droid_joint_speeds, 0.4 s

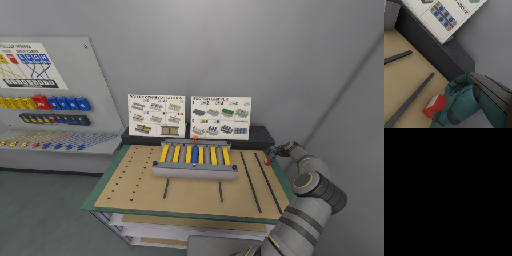R joints 50 58 27 61 -2 32 -36, 597 -298 73, 0 0 -100, 100 -7 0, 46, tips 13 10 105, 18 68 106, 3 69 106. Torso joints 578. Base. Camera 26 163 715, 80 5 -60, 6 -100 0

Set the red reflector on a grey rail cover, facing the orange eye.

[-0.01, 0.09, -0.02, -0.01, -0.01, -0.07, -0.01, 0.55, 0.000, 0.009, -0.001, 0.000, -0.007, -0.001, 0.000, -0.005, 0.000, 0.000, 0.000, 0.000, 0.000]
